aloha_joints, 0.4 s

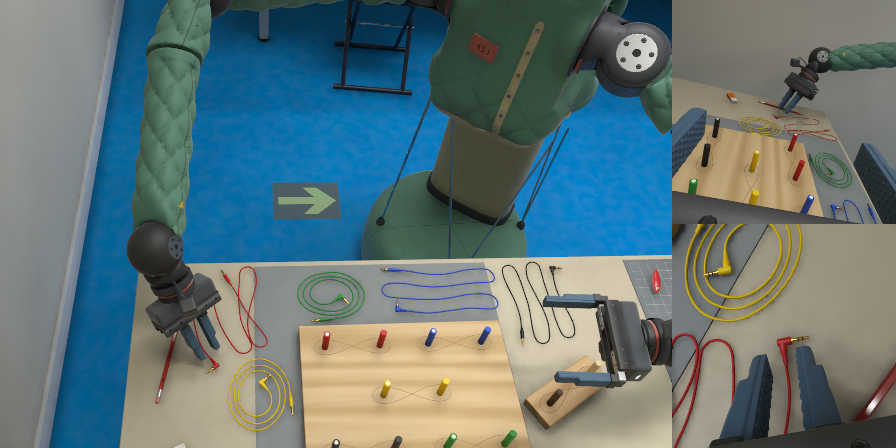R joints 105 30 -125 71 -37 48 -60, 997 -148 38, 13 53 -84, 97 -24 0, 19. L joints 49 73 -41 111 -36 31 -56, 771 344 252, 50 -86 -7, -86 -51 6, 110. Torso joints 503. Camera 1390 243 1122, -55 -26 -79, -53 85 9
[0.852, 1.277, -0.721, 1.944, -0.630, 0.546, -0.985, 1.00, 1.841, 0.522, -2.187, 1.234, -0.644, 0.840, -1.043, 0.18, 0.503]

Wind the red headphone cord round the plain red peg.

[0.852, 1.277, -0.721, 1.944, -0.630, 0.545, -0.985, 1.00, 1.835, 0.507, -2.186, 1.228, -0.647, 0.830, -1.027, 0.18, 0.503]
